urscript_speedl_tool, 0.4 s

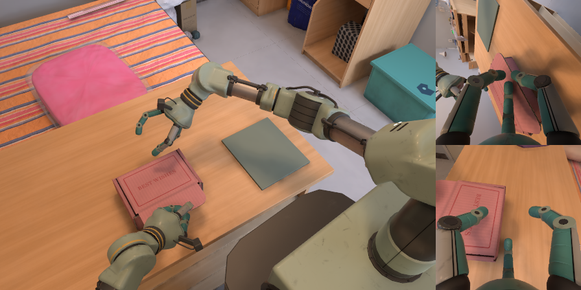R -164 817 627, -65 61 -45, -30 34 89, 79, tips 0 -48 146, 42 24 147, -41 24 146. L -69 844 427, 36 59 72, 31 65 -69, 13, tips 0 14 147, 12 -7 147, -14 -8 147. Base. Camera 943, 2 80 61, 100 -2 0

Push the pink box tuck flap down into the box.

speedl(in_tool([0.016, -0.026, 0.081, 0.10, -0.05, 0.12]), a=5) # right
rq_move(112) # right
set_thumb([0.000, 0.000, 0.000]) # right
set_index([0.000, 0.000, 0.000]) # right
set_middle([0.000, 0.000, 0.000]) # right
speedl(in_tool([-0.030, 0.044, 0.031, 0.10, 0.04, 0.71]), a=5) # left
rq_move(232) # left
set_thumb([0.000, 0.000, 0.000]) # left
set_index([0.000, 0.000, 0.000]) # left
set_middle([0.004, 0.001, 0.000]) # left
set_base([0.000, 0.000, 0.000])
